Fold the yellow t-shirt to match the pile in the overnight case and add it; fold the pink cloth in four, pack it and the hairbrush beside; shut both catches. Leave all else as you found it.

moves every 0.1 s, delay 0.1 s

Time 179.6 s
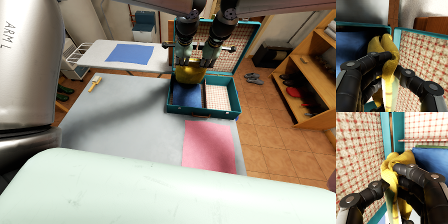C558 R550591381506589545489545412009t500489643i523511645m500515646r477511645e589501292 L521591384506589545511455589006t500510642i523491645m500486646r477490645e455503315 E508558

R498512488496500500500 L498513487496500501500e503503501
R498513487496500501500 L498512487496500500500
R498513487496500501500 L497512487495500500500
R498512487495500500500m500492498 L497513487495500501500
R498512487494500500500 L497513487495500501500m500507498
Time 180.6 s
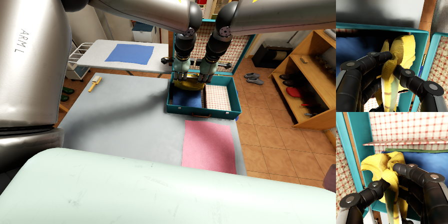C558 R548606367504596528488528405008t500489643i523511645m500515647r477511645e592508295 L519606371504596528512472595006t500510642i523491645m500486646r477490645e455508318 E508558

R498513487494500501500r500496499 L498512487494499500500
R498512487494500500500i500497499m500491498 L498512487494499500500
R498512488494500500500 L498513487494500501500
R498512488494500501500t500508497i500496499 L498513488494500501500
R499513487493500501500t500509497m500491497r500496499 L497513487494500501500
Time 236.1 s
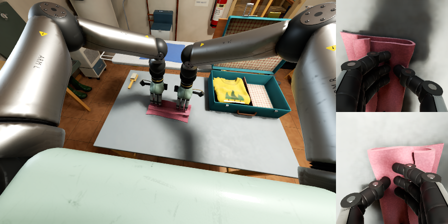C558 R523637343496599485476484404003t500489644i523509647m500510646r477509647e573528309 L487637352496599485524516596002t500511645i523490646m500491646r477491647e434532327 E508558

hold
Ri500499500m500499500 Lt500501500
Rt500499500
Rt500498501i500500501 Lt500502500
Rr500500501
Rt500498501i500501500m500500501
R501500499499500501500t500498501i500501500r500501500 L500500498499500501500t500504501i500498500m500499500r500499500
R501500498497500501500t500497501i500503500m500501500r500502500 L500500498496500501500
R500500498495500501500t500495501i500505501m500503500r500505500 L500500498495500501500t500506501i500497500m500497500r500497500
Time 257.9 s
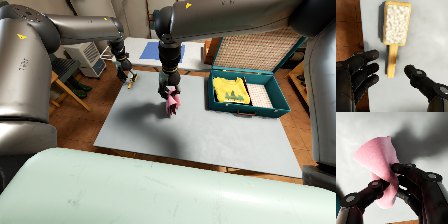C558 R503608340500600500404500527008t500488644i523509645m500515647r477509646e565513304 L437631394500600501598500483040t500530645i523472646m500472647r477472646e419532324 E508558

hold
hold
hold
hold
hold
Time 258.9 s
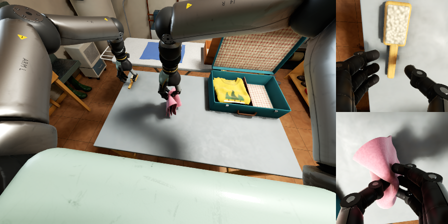C558 R503608340500600500404500527008t500488644i523509645m500515647r477509646e566513304 L437631394500600501598500483040t500530645i523472646m500472647r477472646e419532324 E508558

L501502499t500498500i500501500m500501500r500501500
L501504498t500495499i500502500m500503500r500503500
L501504498499500500500t500499500i500500501m500501500r500501500
L501504498t500496500i500502500m500502500r500502500
L501505498t500499500
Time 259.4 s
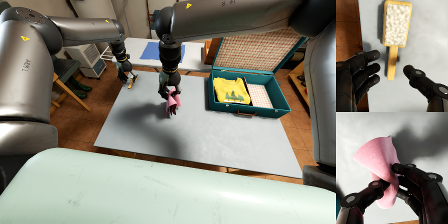C558 R503608340500600500404500527008t500488644i523509645m500515647r477509646e566513304 L437633394500600500598500483036t500527645i523473647m500474646r477473646e419534324 E508558

L500505499t500498500
L500504499t500495499i500503499m500503499r500503499
L501504498t500500501i500501500m500500501r500500501
L501504498t500497500i500502500m500502500r500502500
L501505498t500501500r500500501
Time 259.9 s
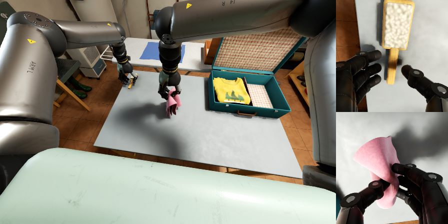C558 R503608340500600500404500527008t500488644i523509645m500515647r477509646e566513304 L437636394500600500598500483031t500524644i523475646m500476646r477475646e420536325 E508558

L501505498r500502500
L501504498t500501500i500501500
L501502499
L501501499
hold
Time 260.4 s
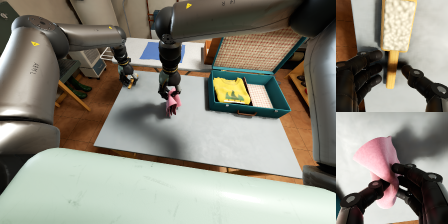C558 R503608340500600500404500527008t500488644i523509645m500515647r477509646e566513304 L437639394500600500599500483030t500525645i523476646m500476646r477477647e420537325 E508558

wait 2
Lr500501500
Lt500497500i500503500m500503500r500503500
Lt500498500i500501500m500501500r500502500
Lt500493498i500503499m500504499r500504499
Lt500488496i500506498m500506498r500507498
Lt500486495i500508498m500508498r500508498
Lt500503502i500498501m500498501r500499501
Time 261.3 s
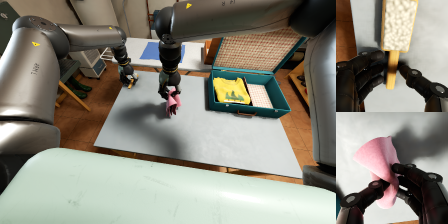C558 R503608340500600500404500527008t500488644i523509645m500515647r477509646e566513304 L437639394500600500598500483021t500519643i523479646m500480646r477481646e420537325 E508558

Lt500502501i500499501m500499501r500500501
L500500498t500497500i500501500m500501500r500503499
Lt500488496i500507499m500507499r500507498
Li500506498m500507498r500507498
Lt500505502i500498501m500498501r500498501
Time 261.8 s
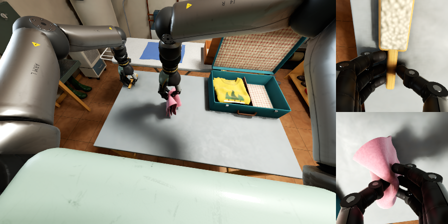C558 R503608340500600500404500527008t500488644i523509645m500515647r477509646e566513304 L437639394500600500598500483013t500514643i523483645m500483645r477484646e420538325 E508558

Lt500501501i500500501m500499500r500501500
Lt500496499i500502500m500502500r500503499
Lt500492497i500504499m500504499r500505499
Lt500493498m500503499r500503499
Lt500493498i500505499m500504499r500505499
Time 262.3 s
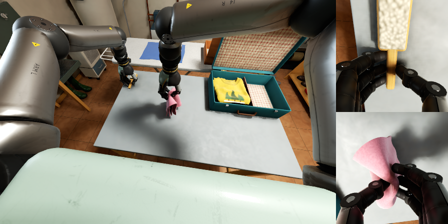C558 R503608340500600500404500527008t500488644i523509645m500515647r477509646e566513304 L437639394500600500598500483012t500514643i523483646m500484646r477485646e420538325 E508558

hold
Lt500492497
Lm500505499r500506499
L501498498t500491496i500505498r500506498
L501497498
L501495499t500490496i500506498
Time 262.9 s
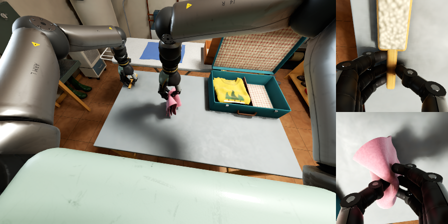C558 R503608340500600500404500527008t500488644i523509645m500515647r477509646e566513304 L437639394500600500598500483011t500514644i523484646m500485646r477486646e420537325 E508558

L501493499m500505498r500506498
L501491498m500506498
L500490498t500489496
L500488498
L500486498r500507498
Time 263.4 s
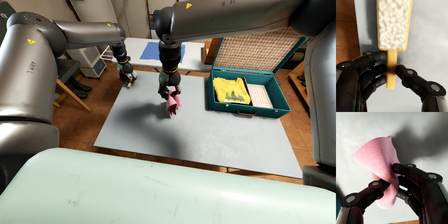C558 R503608340500600500404500527008t500488644i523509645m500515647r477509646e566513304 L437635394500600500598500483011t500514644i523484646m500485646r477486646e420535325 E508558

L501485499i500507498
L501485499t500488495
L501488498
L500492498
hold
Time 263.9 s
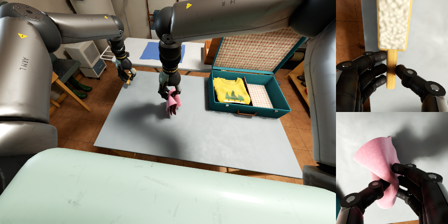C558 R503608340500600500404500527008t500488644i523509645m500515647r477509646e565513304 L437629394500600500598500483011t500514644i523484646m500485646r477486646e419532324 E508558

hold
hold
R503495500500501500500 L502495497500498500500
R504491502500503500500 L503490495500495500500
R506486505500505500500 L503484492501492500500
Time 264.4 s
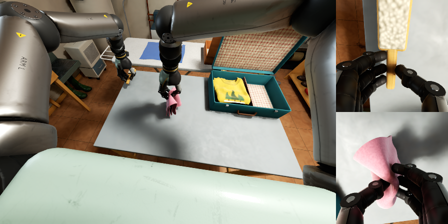C558 R504607340500600500404500529008t500488644i523509645m500515647r477509646e566512304 L437627393500600500599500485011t500514644i523484646m500485646r477486646e419531324 E508558

R508482507500506500500e499488494 L503479490501489500500
R510478508500507500500e498483491 L504475489500487500500
R510477509500508500500e499486492 L505474488500486500500
R511479510500508500500e500492496 L506476488500485500500
R511483510500508500500e500494497 L506479488500485500500
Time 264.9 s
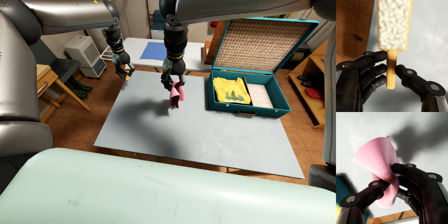C558 R508596345500600500409500541008t500488644i523508645m500515647r477509645e566506301 L439616389500600501600500508011t500514644i523484646m500485646r477486646e414525321 E508558

R510487509500508500500e498493496 L506485487500485501500
R509490507501508500500e498492495 L506487487500485501500
R509492507501508501500e500494496 L506489487500485500500e498494497
R509492506501507501500 L506489486500485500500e499491496
R510492507501507501500 L507489486500485500500e499491496
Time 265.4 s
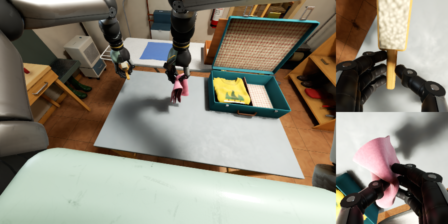C558 R513591351499600501416499554008t500489644i523508645m500515647r477509645e567502298 L442609382500600500593500536011t500514644i523484646m500485646r477486646e410521317 E508558

R510493507501507501500 L507489487500485500500e499492496
R510493507501507500500 L507490487499485500500e500493497
R509493507501507500500 L507491486499485500500e500493497
R508494506501507501500 L507491486500485500500
R509494506501508501500 L507491486500485500500e499493496
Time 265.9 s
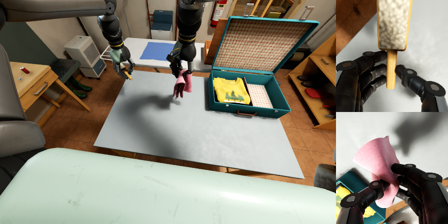C558 R518587355498600502423497564008t500489644i523508645m500515647r477509645e569501297 L445604376500600500579500561011t500514644i523484646m500485646r477486646e408516314 E508558

R509494506501507501500 L508491486500485500500m500507498r500508497e501491496
R509494506501507501500r500497499 L509492486500485500500e500494497
R509495505501507501500 L509493487500485500500e499497498
R508495505501507500500 L508493487500485500500e501495498
R508496505501507500500 L508493486500485501500e502492496
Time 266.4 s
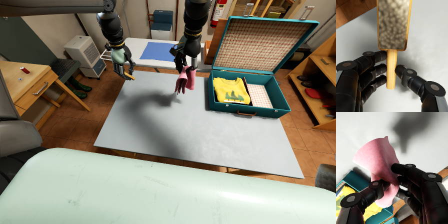C558 R522584359497600504433495574008t500489644i523508645m500515647r477508645e571501297 L449600369500600500559500581011t500514644i523484646m500485646r477486646e405512311 E508558

R508496505501508501500 L509493485500485501500e502493497
R508496505501508501500 L510493485500485500500e500496498
R508496505502507501500e499499499 L510494486500485500500e501494499
R507497504502507500500e499497498 L510496486500485500500e503493497
R507496503501507501500e499498499 L510495485500485500500e502495498
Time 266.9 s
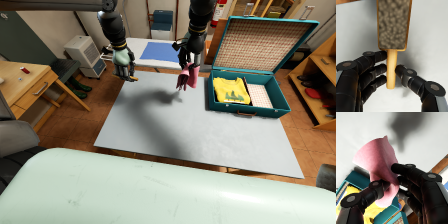C558 R526583363497600507444493582008t500489644i523508645m500515647r477508645e572501297 L454597362500600500534500594011t500514644i523484646m500485646r477486646e405508309 E508558

R507497503501507501500 L510495485500485500500e501498499
R508497504501507501500 L510496486500485500500
R507498503501507501500 L511497485500485500500
R507498503501507501500 L511498485500485500500e503496500
R506499502501507500500 L510498486500487500500e506491498
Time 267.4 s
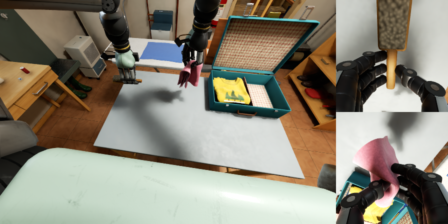C558 R529581365496600509455491589008t500489644i523508645m500515647r477508645e574500296 L459596354500600500505500600011t500514644i523484646m500485646r477486646e404507307 E508558

R505499501501506500500 L509498488500489500500e506493499
R503499500501504501500 L507499490500491500500
R503499500500503501500 L505498493500494500500
L503499496500497500500
hold
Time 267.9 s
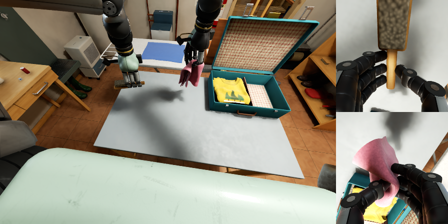C558 R531582367496599510463490592008t500489644i523508645m500515647r477508645e575501297 L463595350500600500488500599011t500514644i523484646m500485646r477486646e405504306 E508558

hold
hold
hold
hold
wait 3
B501495498
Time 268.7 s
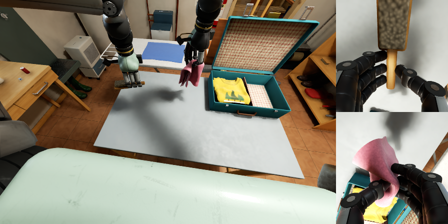C558 R531582367496599510463490592008t500489644i523508645m500515647r477508645e575501296 L463595350500600500488500599011t500514644i523484646m500485646r477486646e405504306 E508558

B504485493
B506473488
B508462483
B510452478
B512446475
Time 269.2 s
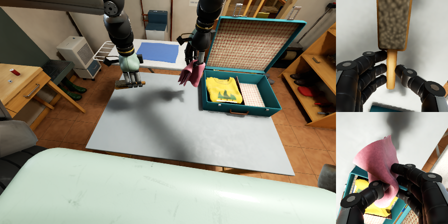C558 R532581367497599509463490592008t500489644i523508645m500515647r477508645e578501296 L464596350501600500488500599011t500514644i523484646m500485646r477486646e408504307 E508558

B513440473
B514438472
B514436471
B513438471
B512441472
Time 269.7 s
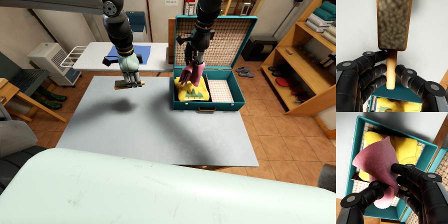C558 R531582366496599509463490592008t500489644i523508645m500515647r477508645e576501296 L463595350500600500488500599011t500514644i523484646m500485646r477486646e405504306 E508558

B512446475
B510454479
B508463483
B506474488
B504486493
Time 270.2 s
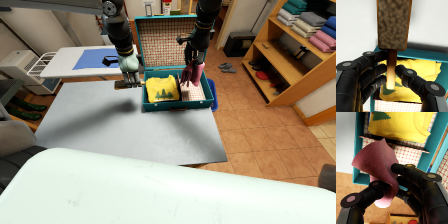C558 R531582366496599510463490592008t500489644i523508645m500515647r477508645e574501296 L463595349500600500488500599011t500514644i523484646m500485646r477486646e404504306 E508558

hold
hold
hold
hold
hold
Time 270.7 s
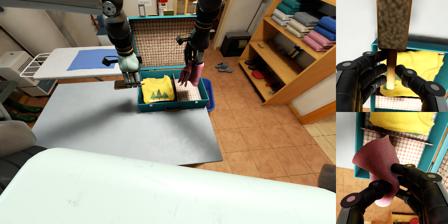C558 R531581366496599510463490592008t500489644i523508645m500515647r477508645e576501296 L463595350501600500488500599011t500514644i523484646m500485646r477486646e406504306 E508558

hold
hold
hold
hold
hold
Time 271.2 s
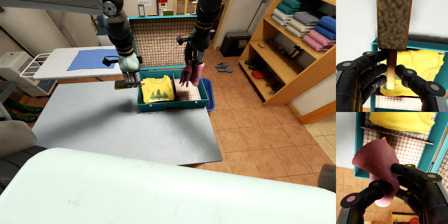C558 R531582367496599509463490592008t500489644i523508645m500515647r477508645e575501296 L463595350500600500488500599011t500514644i523484646m500485646r477486646e405504306 E508558

hold
hold
hold
hold
hold
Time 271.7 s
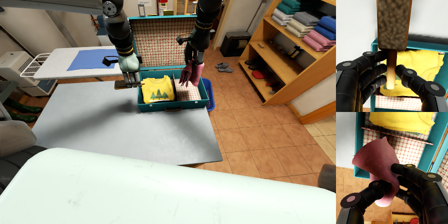C558 R531582367496599510463490592008t500489644i523508645m500515647r477508645e575501296 L463595350500600500488500599011t500514644i523484646m500485646r477486646e405504306 E508558

hold
hold
hold
hold
hold
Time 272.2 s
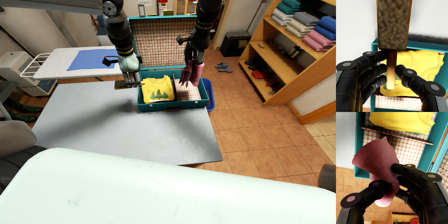C558 R531582367496599510463490592008t500489644i523508645m500515647r477508645e575501296 L463595350500600500488500599011t500514644i523484646m500485646r477486646e405504306 E508558

hold
hold
hold
R501500500501501500500
R502502502501502500500
